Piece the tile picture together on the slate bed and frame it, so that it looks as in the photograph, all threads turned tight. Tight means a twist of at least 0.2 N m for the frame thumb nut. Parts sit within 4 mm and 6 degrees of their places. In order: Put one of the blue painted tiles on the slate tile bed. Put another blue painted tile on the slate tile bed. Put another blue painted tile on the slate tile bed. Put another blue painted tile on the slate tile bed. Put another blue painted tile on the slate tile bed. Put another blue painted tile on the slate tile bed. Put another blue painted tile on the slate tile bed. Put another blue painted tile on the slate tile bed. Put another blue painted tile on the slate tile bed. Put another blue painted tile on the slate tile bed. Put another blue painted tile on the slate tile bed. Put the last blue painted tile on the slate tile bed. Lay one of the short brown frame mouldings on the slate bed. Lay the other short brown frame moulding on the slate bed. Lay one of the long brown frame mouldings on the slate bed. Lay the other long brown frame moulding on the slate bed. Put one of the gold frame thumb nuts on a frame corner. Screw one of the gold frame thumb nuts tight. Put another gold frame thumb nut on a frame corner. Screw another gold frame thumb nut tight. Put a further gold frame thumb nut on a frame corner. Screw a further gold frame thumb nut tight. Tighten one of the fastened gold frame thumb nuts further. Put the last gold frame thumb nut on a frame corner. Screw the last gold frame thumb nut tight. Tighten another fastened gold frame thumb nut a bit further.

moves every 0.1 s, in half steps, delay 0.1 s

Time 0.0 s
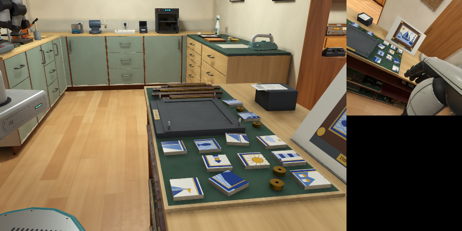C521 R420506374499600501600501492136t521485675i530648677m506649678r482650673l460647646e350440467

hold
Ri499500500m500498500
Ri497500500m500473498r500485502l500497502
Ri494500500m501437479r501441491l502469509
Ri493500499m502424446r502417458l509424494
Rm503447440r503432425l510415454
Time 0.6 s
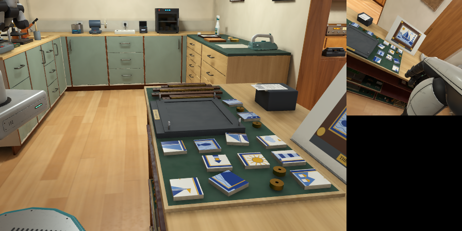C521 R420506374499600501600501492117t521484675i525648677m506598665r483605669l462625654e350440467

Rm502479459r502470436l506448436
Rl501487452
Rm500498491r501500492l500501482
Rm500500493r501500497l501500497
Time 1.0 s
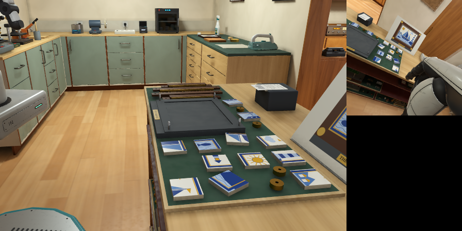C521 R420506374499600501600501492097t521484675i522643678m509562612r485557597l469554593e350440467

Rl501500497 B501498501
Rl501500497 B504491503
R500500500 B509482506
Rl500501498 B513473509
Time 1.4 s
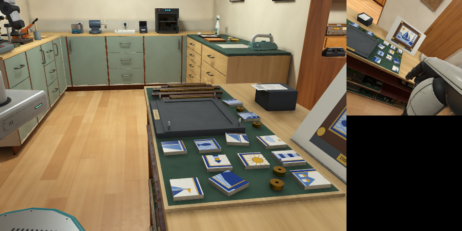C521 R422506372499600500600501493097t521484675i522643678m509562605r486557594l470554587e351440463

B517465511
B521458513
B524452516
B527447518
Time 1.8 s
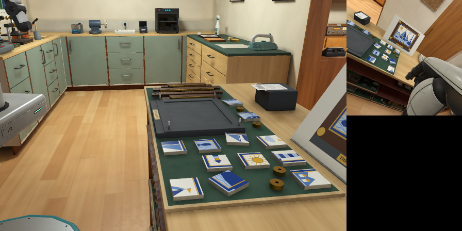C521 R430506361499600500600501496097t521484675i522643678m509562605r486557594l470555585e356440451

B529443519
B531440520
B531439520
B531438521
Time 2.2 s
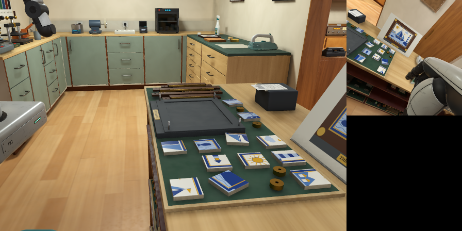C521 R447506341499600501600501502097t521484675i522643678m509562605r486557594l470555585e368440427

B530440520
B528444519
B527447518
B524452516
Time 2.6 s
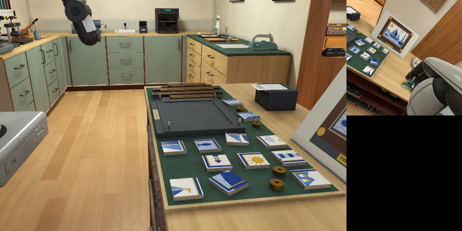C521 R466506321499600501600501508097t521484675i522643678m509562605r486557594l470555585e382440402

B521458514
B517465512
B513473509
B509482506
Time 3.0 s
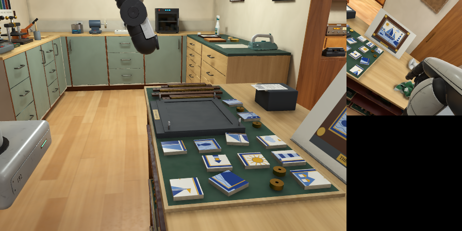C521 R480506307499600501599501512097t521484675i522643678m509562605r486557594l470555585e392440385

B505491503
hold
hold
hold
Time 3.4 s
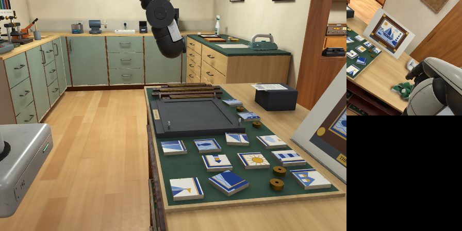C521 R484506305499600501599501513097t521484675i522643678m509562605r486557594l470555585e395440381

hold
hold
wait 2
R500506500e500508500
R500518500e500518500
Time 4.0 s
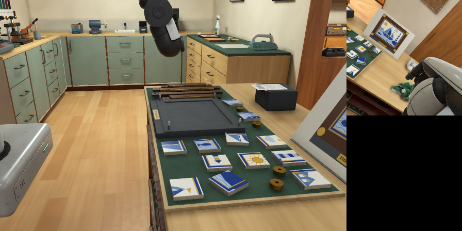C521 R484506304499600501599501513097t521484675i522643678m509562605r486557594l470555585e395440381

R499530501e500530500
R499538501e500538500
R499548501e500542500
R501550501e500542500
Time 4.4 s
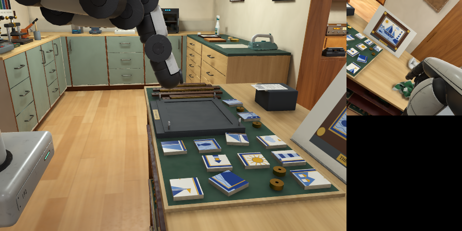C521 R484514304499600501599501513097t521484675i522643678m509562605r486557594l470555585e395446381

R501544501e500540500
R500540500e500540500
R499540501e500540500
R499538501e500540500
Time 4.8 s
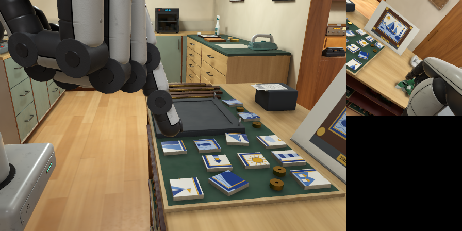C521 R484525305499600501599501513097t521484675i522643678m509562605r486557594l470555585e395457380

R500538500e500540500
R500536500e500540500
R500538500e500540500
R499538501e500540500
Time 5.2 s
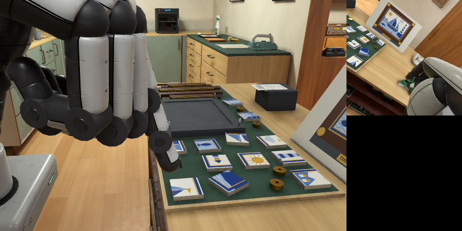C521 R484533304499600501599501513097t521484675i522643678m509562605r486557594l470555585e395464380

R499540501e500540500
R500538500e500540500
R500538500e500540500
R499538501e500540500
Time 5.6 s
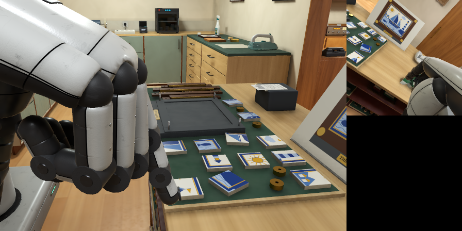C521 R484542304499600501599501513097t521484675i522643678m509562605r486557594l470555585e395475380

R499540501e500540500
R500536500e500540500
R501528501e500542500
R501516501e500530500
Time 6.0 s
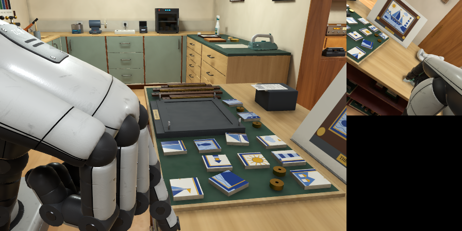C521 R484550304499600501599501513097t521484675i522643678m509562605r486557594l470555585e395484381

R499506501
hold
hold
hold
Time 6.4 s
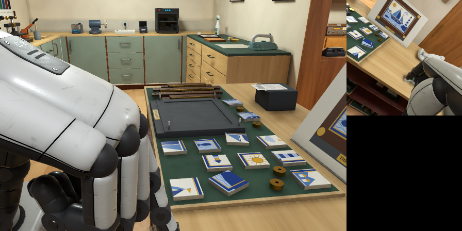C521 R484551304499600501599501513097t521484675i522643678m509562605r486557594l470555585e395485381

R519498515503510500500t500501500i500501500
R542492529506520500500t500506501i500495500
R557488542508526500500t500511501i500490500
R563488548510528499500t500515501i500488500
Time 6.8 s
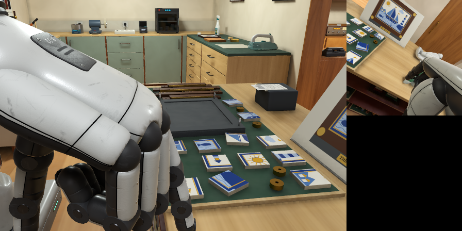C521 R489550308499600504600501503091t522489676i522639678m509562605r486557594l470555585e395485381

R558490552509530497500t500513501i500489500
R553492555510532496500t500513500i500488500
R545492556510532496500t500512500i500489500
R540494556509532495500t500510500i500489500
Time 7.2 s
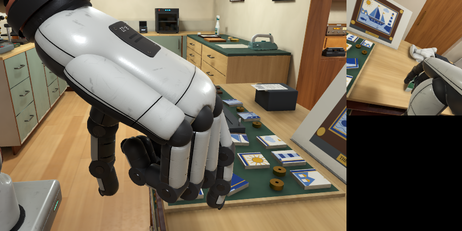C521 R503548321501599512597502478062t522508677i522621678m509562605r486557594l470555585e391485384

R534496556509530495500t500510500i500489500
R530496554509530495500t500510500i500488500
R526498553509528495500t500509500i500488500
R523498553507526493500t500510500i500488500
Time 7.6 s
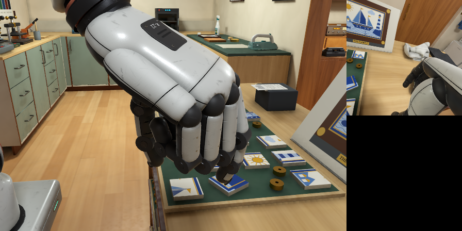C521 R510548333507598518590501456042t522521677i522607678m509562605r486557594l470555585e386486386

R520500550507526493500t500510500i500495500
R520498550507526493500t499510500i499495500
R519500546509524495500t500501499i500495499
R517500547509524495500t501509498i501486497m500500497r499501497l501501497
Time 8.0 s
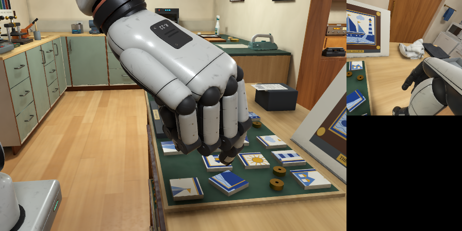C521 R515547344515597520580500439028t521531677i522599678m509562605r486557594l470555585e381487386

R517500547506524494500t500503500i499499500m500500501r500501500l501500500
R517500544506524494500t500508499i500495499m500500499r500500499l500500499
R517500544506524494500t499498501i499506501m500500502r500500502l500500501
R517502547506524494500t500499501
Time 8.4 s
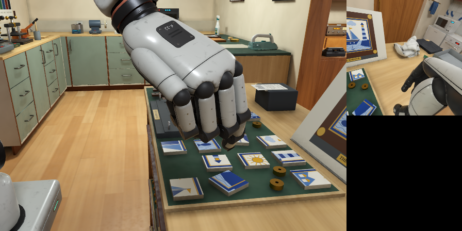C521 R519548352522595521568500427019t522537676i522593677m509562604r486557593l470556584e378487384

R517502547506524494500
R517504550507524493500
R514508550507524493500
R510514551506524494500
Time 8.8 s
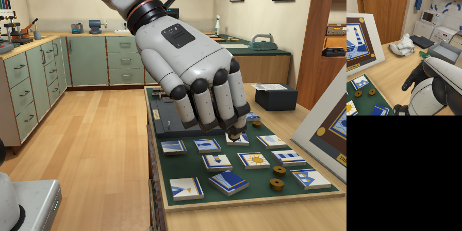C521 R523548362531593519554500416023t521535677i522598678m509562606r486557594l470556584e378487381

R507522554504526493500
R504530557504526493500
R499540559504526493500
R494548561504528493500
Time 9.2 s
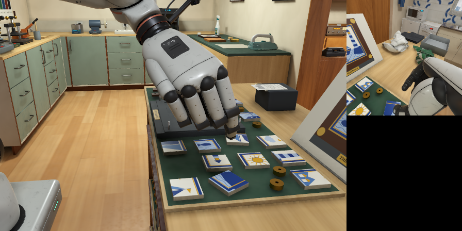C521 R525553374540591514536499407023t521535677i522598678m509562606r486557594l470556584e382486378

R492558563506528492500
R487562562504526493500
R488554551503522494500
R489540538502516496500
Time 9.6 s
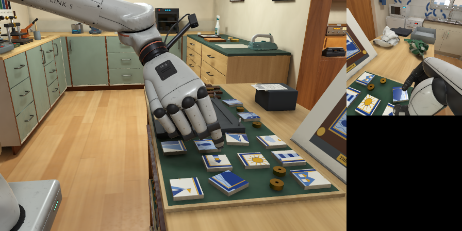C521 R523566388549587506513499401023t521535677i522598678m509562606r486557594l470556584e392485378

R494522520501508499500
hold
hold
hold
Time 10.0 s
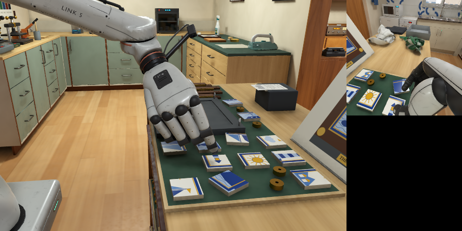C521 R523569391550587504510499400023t521535677i522598678m509562606r486557594l470556584e394485379

hold
hold
R507518507
R514536512503498500500
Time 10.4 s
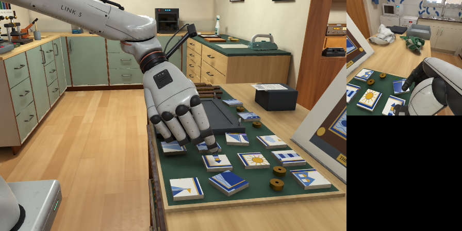C521 R523569391550587504510499401023t521535677i522598678m509562606r486557594l470556584e394485379

R520544512
R520540506
R514530503
R508516500
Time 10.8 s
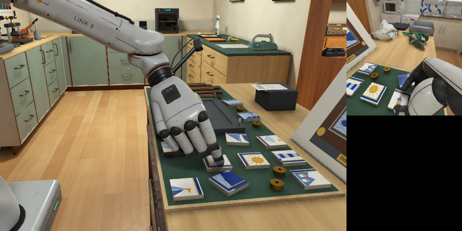C521 R527578393549587506511500401023t521535677i522598678m509562606r486557594l470556584e400485382

R504506499
hold
R499500499
Rt500505500i500499501
Rt500507499i500496500
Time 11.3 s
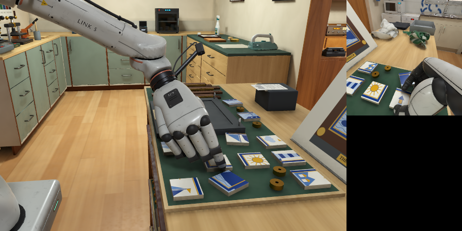C521 R528580393550587506511500401022t522536677i522597678m509562606r486557594l470556584e402485383

hold
Rt500505500i500494500
Rt500499500
Ri500499500
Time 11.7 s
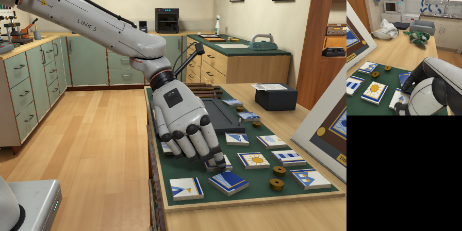C521 R528579393550587506511500401017t522539677i522594679m509562605r486557594l470556584e402485383

Rt500510497i501490497m500500498r500500498l501500499
Rt501519495i502481494m500499495r500500496l501500496
Rt502526493i503475492r500500496
Rt502528492i503473491m500500495r500500496l501501496
R500500500t502527492m500500495r500500496l501501496
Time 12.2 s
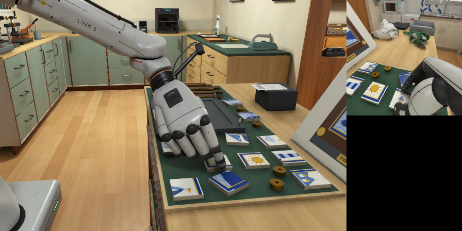C521 R528579393550587506511500401016t522540677i522595678m509561600r486557589l470556580e402485383

R499494499t502525492i504475492r500500496
R499486499t502524493i504477493m500500496r500501496l500501497
R499468499t502520494i503481494m500500496r500501496l500501497
R500454500t501512497i501488497m500500496r499501496l500501497
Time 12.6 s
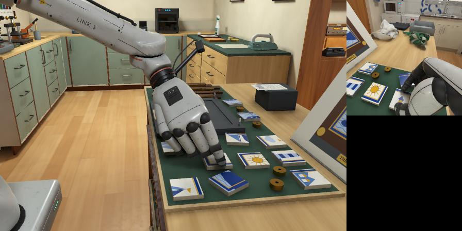C521 R528578393550587506511500401016t521540677i522594678m509561595r486557585l470558576e402485382

R499444499t501509498i501491498m500500496r499501496l500501497
R499442499m500501497l500501497
R499460499m500502498r500502498
Rt501512497i501488497r500502499
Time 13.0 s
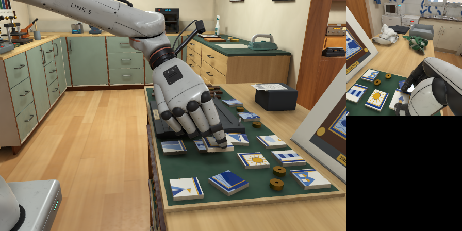C521 R528566393550587506511501401017t521540677i522594678m509562590r486558580l469559573e398485381

Rt501515496i501485496m500502499r500502499
Rt501510497i501490497r499502499
R500498503500496500500
R504492516499484499500
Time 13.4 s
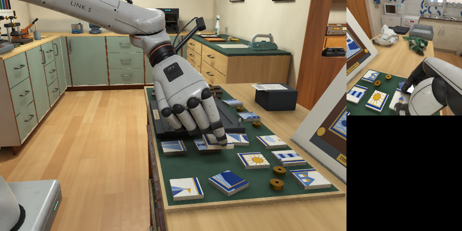C521 R528566394549587506512500401019t521539676i522594678m509564589r485561579l469559572e398485380

R506486533499470499500t501512497i501488497
R509484553500452500500t501515497i502486497
R514484567500438500500t501518496i502483496
R517486573501432499500t502521494i503480494
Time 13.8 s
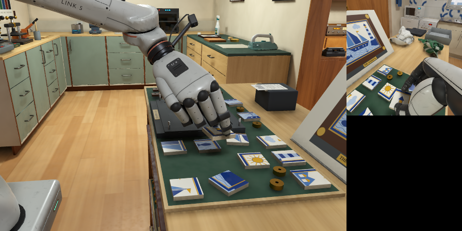C521 R530564403546587518538500407018t521540677i521594678m509564589r485561579l469559572e394485379

R517490573501432499500t502523493i503477493
R516492563501440499500t502524493i503476493
R514492555503448497500t502526492i504474492
R512494547503456497500t502525492i504475492
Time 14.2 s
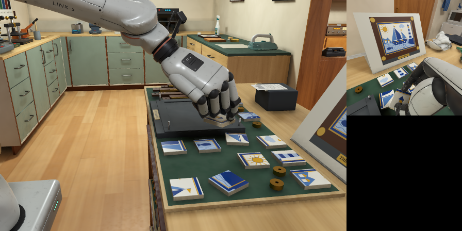C521 R533563421530587538578500438018t521540677i521594678m509564589r485561579l469559572e391485378

R510494540503464497500t502524493i504476493
R511496534503468497500
R509498530501470499500
R508498528501472499500t502523493i503477493
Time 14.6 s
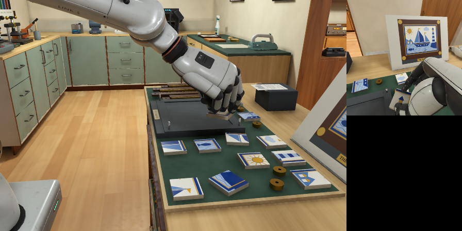C521 R535562429520587545592500460018t521540677i522594678m509564589r485561579l469559572e395485379

R508498528501474499500i503478493
R508500528503476500500t502522494
R509502530503474500500
R508504531501472499500
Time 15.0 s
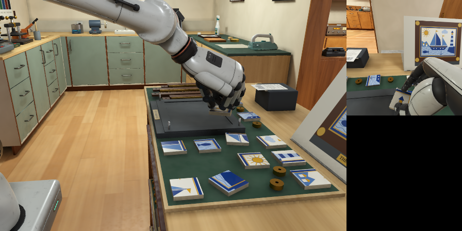C521 R536563435511587548597500476018t521540677i521594678m509564589r485561579l469559572e398485380

R508504531501472499500
R509506533503472500500
R511506534503470500500
R509506536501470499500
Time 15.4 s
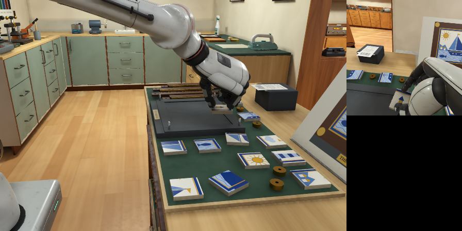C521 R538564443501587549600501497018t521540677i521594678m509564589r485561579l469559572e406486382

R508506531501474499500
R504502518503484500500
hold
R499496499
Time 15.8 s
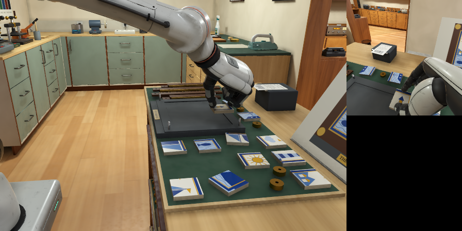C521 R539566448493587549599500513018t521540677i521594678m509564589r485561579l469559572e414487384

hold
hold
R499498499501500499500
R497506503
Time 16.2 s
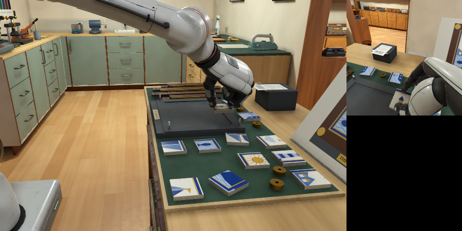C521 R539566448494587550599500513018t521540677i521594678m509564589r485561579l469559572e414487384

R494524508500496500500
R493534510
R496536504
R499526499
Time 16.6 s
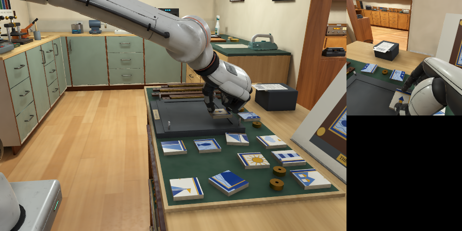C521 R538571450492587549599500515018t521540677i521594678m509564589r485561579l469559572e415487385

R499520499
R499514496
R499510496
R500504494
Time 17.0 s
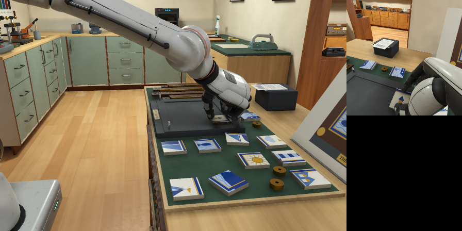C521 R539576450493587549599500515018t521540677i521594678m509564589r485561579l469559572e417488385

R503502497
Rt501520495i503481495m500499501r500500501l500500501
R501502499t500511497i502490497m500497505r500498506l501500504
Rt499500499i500500499m500500509r500497512l501497510
